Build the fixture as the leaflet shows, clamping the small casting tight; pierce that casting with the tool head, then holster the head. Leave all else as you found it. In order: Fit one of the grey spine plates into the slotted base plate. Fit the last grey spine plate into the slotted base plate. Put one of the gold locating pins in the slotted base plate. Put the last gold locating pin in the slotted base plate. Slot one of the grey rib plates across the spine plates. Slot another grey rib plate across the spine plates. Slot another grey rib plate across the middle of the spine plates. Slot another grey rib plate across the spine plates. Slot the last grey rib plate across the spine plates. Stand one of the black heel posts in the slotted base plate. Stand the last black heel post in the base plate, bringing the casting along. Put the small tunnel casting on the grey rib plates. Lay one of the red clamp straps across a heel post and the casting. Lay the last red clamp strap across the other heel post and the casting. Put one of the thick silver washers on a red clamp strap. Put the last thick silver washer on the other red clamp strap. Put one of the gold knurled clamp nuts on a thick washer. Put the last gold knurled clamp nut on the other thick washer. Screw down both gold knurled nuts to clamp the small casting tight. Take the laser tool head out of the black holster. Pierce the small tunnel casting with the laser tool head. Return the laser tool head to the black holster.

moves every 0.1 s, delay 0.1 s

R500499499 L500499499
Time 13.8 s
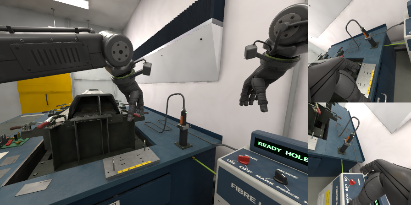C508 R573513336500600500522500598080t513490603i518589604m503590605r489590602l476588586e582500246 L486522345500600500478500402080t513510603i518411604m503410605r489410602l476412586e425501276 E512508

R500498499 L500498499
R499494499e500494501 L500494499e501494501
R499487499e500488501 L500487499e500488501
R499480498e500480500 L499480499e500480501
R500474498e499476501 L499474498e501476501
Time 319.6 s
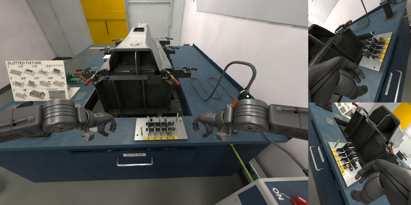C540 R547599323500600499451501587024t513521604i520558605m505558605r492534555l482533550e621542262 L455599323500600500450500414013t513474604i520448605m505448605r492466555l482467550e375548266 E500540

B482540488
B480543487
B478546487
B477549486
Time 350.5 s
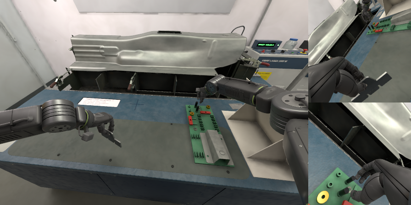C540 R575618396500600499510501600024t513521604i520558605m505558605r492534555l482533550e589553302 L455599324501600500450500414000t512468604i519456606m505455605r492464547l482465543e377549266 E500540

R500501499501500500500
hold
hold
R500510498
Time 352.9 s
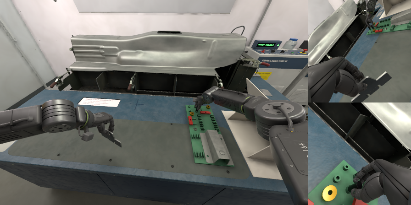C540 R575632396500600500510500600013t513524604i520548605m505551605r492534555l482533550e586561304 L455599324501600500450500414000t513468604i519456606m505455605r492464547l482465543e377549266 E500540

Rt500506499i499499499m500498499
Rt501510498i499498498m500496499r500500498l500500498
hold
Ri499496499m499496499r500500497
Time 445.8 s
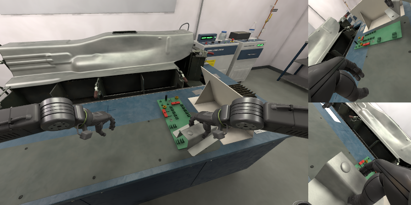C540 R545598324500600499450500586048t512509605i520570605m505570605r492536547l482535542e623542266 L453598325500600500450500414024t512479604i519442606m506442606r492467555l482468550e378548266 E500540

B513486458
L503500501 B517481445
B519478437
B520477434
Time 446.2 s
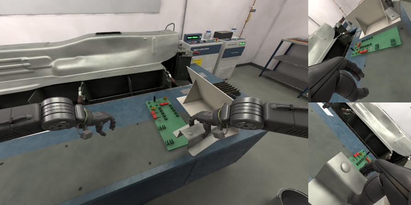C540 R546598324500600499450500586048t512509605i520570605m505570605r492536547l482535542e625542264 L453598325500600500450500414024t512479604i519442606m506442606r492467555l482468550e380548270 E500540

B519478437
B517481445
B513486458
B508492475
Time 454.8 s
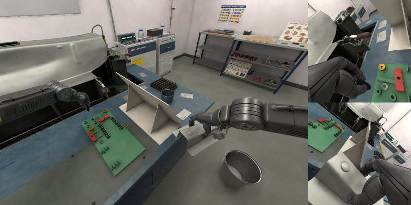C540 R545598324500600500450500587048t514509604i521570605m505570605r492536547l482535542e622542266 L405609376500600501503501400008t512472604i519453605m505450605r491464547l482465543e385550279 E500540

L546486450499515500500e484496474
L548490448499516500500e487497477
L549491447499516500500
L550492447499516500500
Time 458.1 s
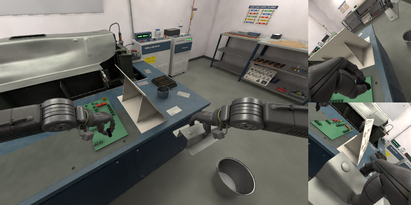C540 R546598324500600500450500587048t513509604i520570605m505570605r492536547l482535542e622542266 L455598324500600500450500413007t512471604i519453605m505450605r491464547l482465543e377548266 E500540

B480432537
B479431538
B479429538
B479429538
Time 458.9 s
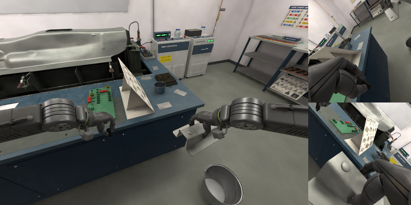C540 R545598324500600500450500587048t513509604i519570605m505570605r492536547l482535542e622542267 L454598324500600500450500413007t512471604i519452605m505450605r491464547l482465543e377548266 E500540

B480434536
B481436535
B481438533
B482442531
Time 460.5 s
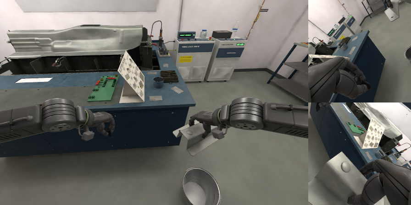C540 R545598324500600500450500587048t512509604i519570605m505570605r492536547l482535542e621542267 L454598324500600500450500413008t512472604i519452605m506450605r491464547l482465543e377548266 E500540

B497492504
B495486508
B494480511
B492474514
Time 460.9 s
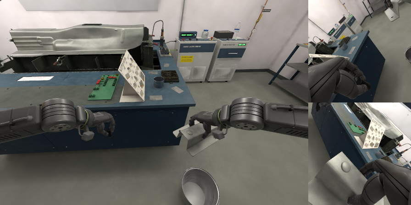C540 R546598324500600500450500587048t513509604i519570605m505570605r492536547l482535542e623542266 L455598324500600500450500413008t512472604i519452605m506450605r491464547l482465543e378548266 E500540

B490468517
B488463520
B487459523
B486455525
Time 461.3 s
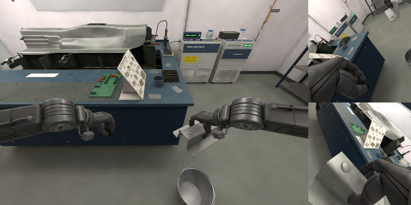C540 R546598324500600500450500587048t512509604i519570605m505570605r492536547l482535542e622542266 L455598324500600500450500413008t512472604i519452605m506450605r491464547l482465543e378548266 E500540

B484450527
B483445530
B482441532
B482439533
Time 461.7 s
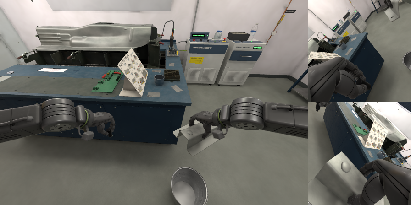C540 R546598324500600500450500587048t513509604i519570605m505570605r492536547l482535542e622542266 L455598324500600500450500413008t512472604i519452605m506450605r491464547l482465543e378548266 E500540

B481436535
B480434536
B479432537
B479430538
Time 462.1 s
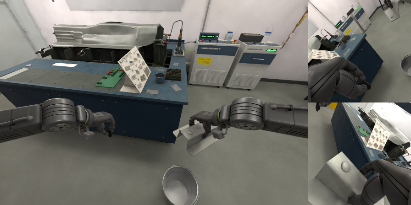C540 R546598324500600500450500587048t512509604i519570605m505570605r492536547l482535542e622542266 L455598324500600500450500413008t512472604i519452605m506450605r491464547l482465543e377548266 E500540

B479429539
B479429539
B479429539
B479429538
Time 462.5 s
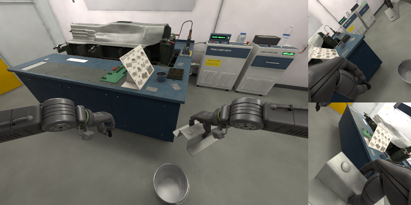C540 R545598324500600500450500587048t512509604i519570605m505570605r492536547l482535542e622542267 L454598324500600500450500413008t512472604i519452605m506450605r491464547l482465543e377548266 E500540

B479430538
B479432537
B480434536
B481436535
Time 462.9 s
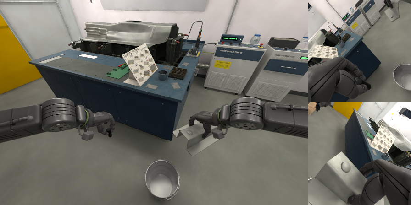C540 R545598324500600500450500587048t512509604i519570605m505570605r492536547l482535542e621542267 L454598324500600500450500413008t512472604i519452605m506450605r491464547l482465543e377548267 E500540

B482439533
B482442531
B483446529
B485450527
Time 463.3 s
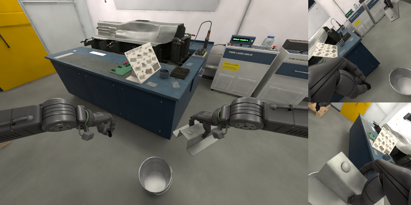C540 R545598324500600500450500587048t512509604i519570605m505570605r492536547l482535542e621542266 L454598324500600500450500413008t512472604i519452605m506450605r491464547l482465543e377548266 E500540

B486455525
B487460523
Rt503545483i499476495 B489465520
B491470516
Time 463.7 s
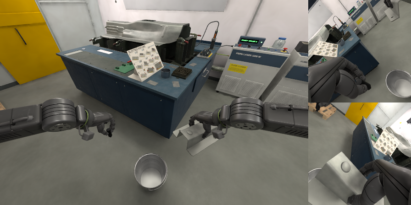C540 R545598324500600500450500587048t512509604i520570605m505570605r492536547l482535542e621542267 L454598324500600500450500413008t512472604i519452605m506450605r491464547l482465543e377548266 E500540

B492475513
B494480511
B495486508
B497493504
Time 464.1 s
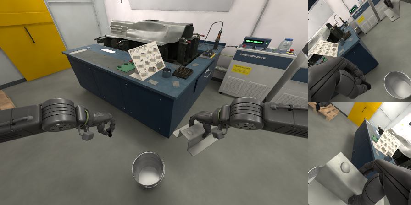C540 R545598324499600500450500587048t511509604i521570605m505570605r492536547l482535542e621542266 L454598324500600500450500413008t512472604i519452605m506450605r491464547l482465543e376548267 E500540

hold
hold
hold
hold
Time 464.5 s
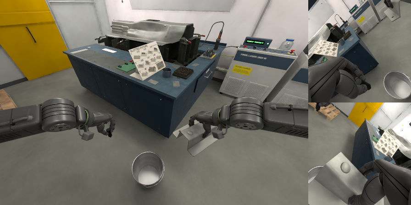C540 R546598324500600500450500587048t511509604i521570605m505570605r492536547l482535542e622542266 L455598324500600500450500413008t512472604i519452605m506450605r491464547l482465543e378548266 E500540

L501499498
hold
Rt506545483
hold
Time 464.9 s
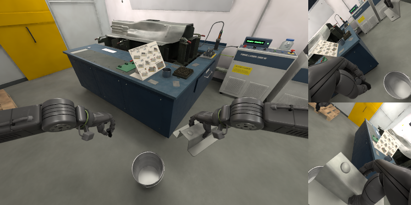C540 R545598324500600500450500587048t511509604i521570605m505570605r492536547l482535542e622542266 L455598324500600500450500413008t512472604i519452605m506450605r491464547l482465543e377548266 E500540

hold
hold
hold
B501497501
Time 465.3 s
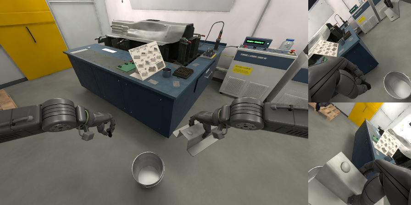C540 R545598324500600500450500587048t512509604i521570605m505570605r492536547l482535542e622542266 L455598324500600500450500413008t512472604i519452605m506450605r491464547l482465543e377548266 E500540

B503492502
B506488504
B508484505
B510479506
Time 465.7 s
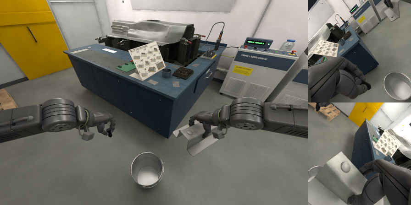C540 R546598324500600500450500587048t513509604i521570605m505570605r492536547l482535542e622542267 L455598324500600500450500413008t512472604i519452605m506450605r491464547l482465543e378548267 E500540

B512475508
B513471509
B515467510
B517464511
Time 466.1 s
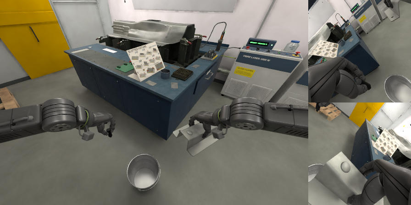C540 R546598324500600500450500587048t513509604i521570605m505570605r492536547l482535542e622542267 L455598324500600500450500413008t512472604i519452605m506450605r491464547l482465543e378548266 E500540

B519460512
B521456514
B523453515
B524450515
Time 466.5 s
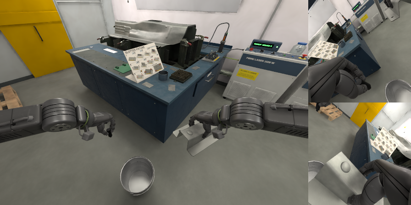C540 R546598324500600500450500587048t513509604i521570605m505570605r492536547l482535542e622542267 L455598324500600500450500413008t512472604i519452605m506450605r491464547l482465543e377548266 E500540

B525447516
B527444517
B528442518
B529440519
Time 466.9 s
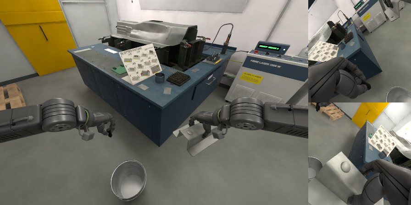C540 R546598324500600500450500587048t513509604i521570605m505570605r492536547l482535542e622542267 L455598324500600500450500413008t512472604i519452605m506450605r491464547l482465543e377548266 E500540

B530438520
B531436520
B531435520
B532434520
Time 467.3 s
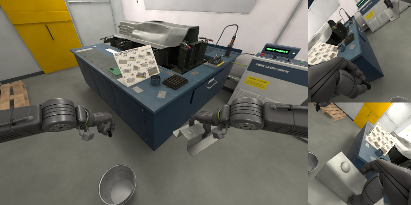C540 R546598324500600500450500587048t513509604i521570605m505570605r492536547l482535542e619542264 L455598324500600500450500413008t512472604i519452605m506450605r491464547l482465543e374548266 E500540

B533432521
B533432521
B533432521
B533432521
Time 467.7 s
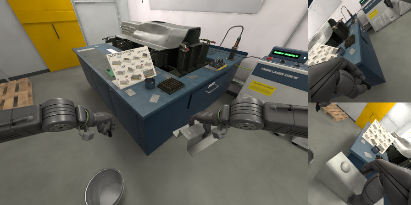C540 R545598324500600500450500587048t512509604i521570605m505570605r492536547l482535542e622542266 L454598324500600500450500413008t512472604i519452605m506450605r491464547l482465543e377548266 E500540

B533432522
B532432521
B532433520
Rt506546482 B532435520
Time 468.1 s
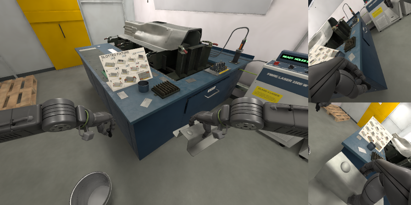C540 R545598324500600500450500587048t512509604i521570605m505570605r492536547l482535542e622542266 L454598324500600500450500413008t512472604i519452605m506450605r491464547l482465543e377548266 E500540

B531436520
B530438520
B529440519
B528441518
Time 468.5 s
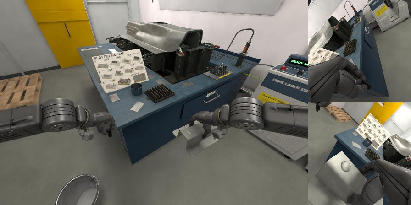C540 R545598324500600500450500587048t514509604i521570605m505570605r492536547l482535542e621542266 L454598324500600500450500413008t512472604i519452605m506450605r491464547l482465543e377548266 E500540

B527443517
B526447517
B524450516
B522453515
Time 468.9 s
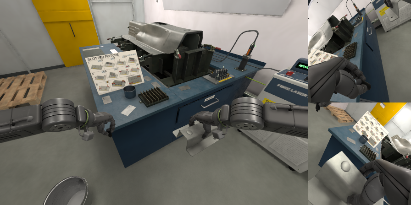C540 R545599324500600500450500587048t514509604i521570605m505570605r492536547l482535542e621542266 L454598324500600500450500413008t512472604i519452605m506450605r491464547l482465543e377548266 E500540

B521456513
Rt503546482 B520459512
B518463511
B515467511
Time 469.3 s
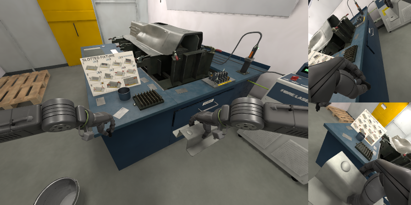C540 R545598324500600500450500587048t514509604i521570605m505570605r492536547l482535542e621542266 L454598324500600500450500413008t512472604i519452605m506450605r491464547l482465543e377548266 E500540

B513471509
B512474508
B510479507
Lt503484494 B508483505
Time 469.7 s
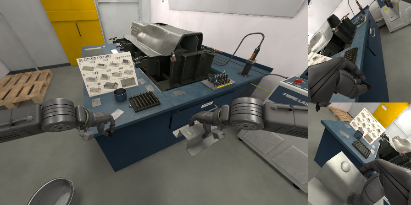C540 R545598324500600500450500587048t513509604i521570605m505570605r492536547l482535542e621542266 L454598324500600500450500413008t512472604i519452605m506450605r491464547l482465543e377548266 E500540

B506488503
B504492503
hold
B501497501
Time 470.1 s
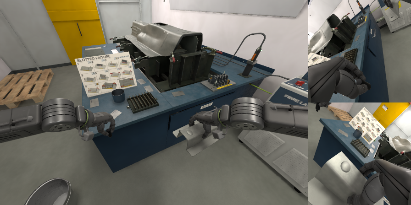C540 R545598324500600500450500587048t513509604i521570605m505570605r492536547l482535542e621542266 L454598324500600500450500413008t513472604i519452605m506450605r491464547l482465543e377548266 E500540

B502495501
B504491502
B506486503
B509482505
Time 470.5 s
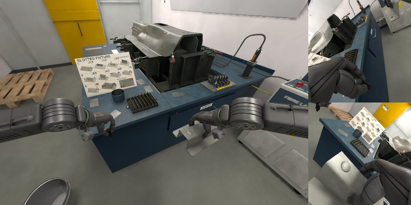C540 R546598324500600500450500587048t513509604i521570605m505570605r492536547l482535542e622542267 L455598324500600500450500413008t513472604i519452605m506450605r491464547l482465543e378548267 E500540

B511478507
B512474507
B514469508
Lt501483494 B516466509
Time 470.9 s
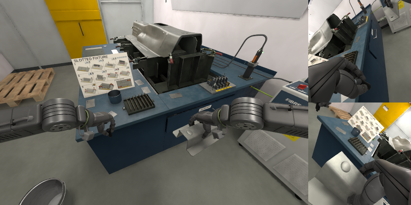C540 R546598324500600500450500587048t513509604i521570605m505570605r492536547l482535542e622542267 L455598324500600500450500413008t513472604i519452605m506450605r491464547l482465543e378548266 E500540

B517462511
B519459512
B521455512
B523452513
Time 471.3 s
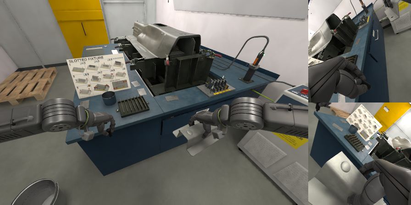C540 R546598324500600500450500587048t513509604i521570605m505570605r492536547l482535542e622542267 L455598324500600500450500413008t512472604i519453605m506450605r491464547l482465543e378548267 E500540

B524449514
B525446515
B526444515
B528442516
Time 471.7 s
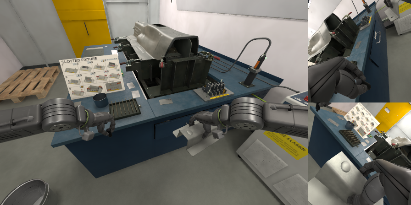C540 R546598324500600500450500587048t513509604i521570605m505570605r492536547l482535542e622542266 L455598324500600500450500413008t512472604i519453605m506450605r491464547l482465543e377548266 E500540

B529439517
B530437518
Rt503545482 B531436518
B531434518
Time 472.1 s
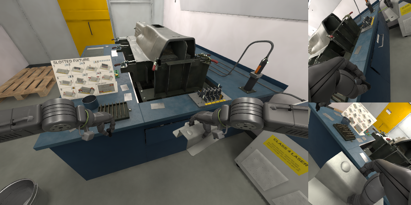C540 R545598324500600500450500587048t513509604i521570605m505570605r492536547l482535542e622542267 L455598324500600500450500413008t512472604i519453605m506450605r491464547l482465543e377548266 E500540

B531433518
B532432519
B533432519
B533432519
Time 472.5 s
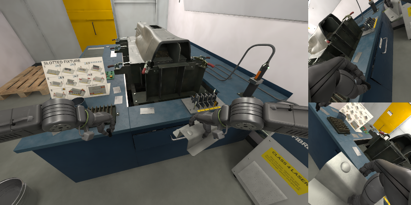C540 R545598324500600500450500587048t512509604i521570605m505570605r492536547l482535542e622542267 L455598324500600500450500413008t512472604i519453605m506450605r491464547l482465543e377548266 E500540

B533432519
B532431519
B532432519
B532433518
